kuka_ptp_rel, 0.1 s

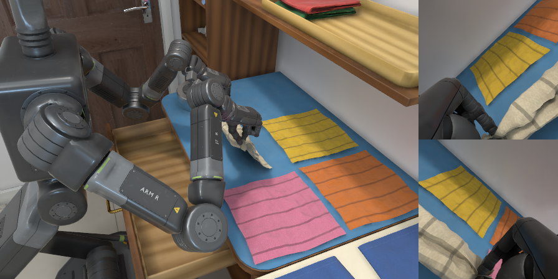R joints 50 26 -44 122 23 -100 48, 486 -98 896, 11 1 -99, 99 10 11, 0, tips 15 28 123, 19 40 122, 6 45 63, -10 43 56, -22 42 51. L joints 39 12 -28 121 12 -103 27, 490 96 896, 12 -2 -99, -98 16 -12, 1, tips 15 -26 124, 19 -39 121, 6 -45 63, -10 -43 56, -22 -42 51. Torso joints 237. Base. Camera 150 -773 1470, 25 75 -61, 94 -34 -3

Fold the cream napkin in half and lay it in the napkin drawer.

R: PTP_REL {A1 1.06, A2 -0.23, A3 0.51, A4 0.32, A5 0.56, A6 -0.79, A7 -0.29}
L: PTP_REL {A1 1.34, A2 -0.11, A3 0.19, A4 0.30, A5 0.56, A6 -1.19, A7 0.42}
L: GRIP(0.0)
